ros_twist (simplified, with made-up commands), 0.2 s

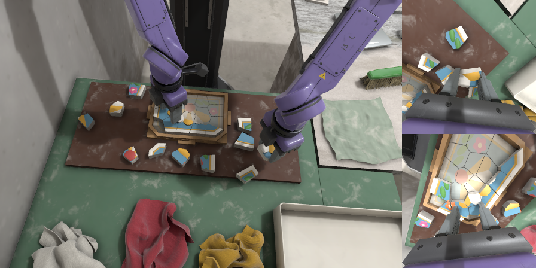R 452 -46 68, 0 0 -100, 78 63 0, 44. L 546 222 71, 0 0 -100, 89 45 0, 42. Camera 859 32 704, -48 1 -88, -6 100 5

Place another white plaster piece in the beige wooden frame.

right_twist: {linear: {x: -0.033, y: -0.191, z: -0.006}, angular: {x: 0.00, y: -0.01, z: -0.81}}
right_gripper: {position: 0.050}
left_twist: {linear: {x: -0.126, y: -0.213, z: 0.010}, angular: {x: 0.03, y: 0.02, z: 1.00}}
left_gripper: {position: 0.032}
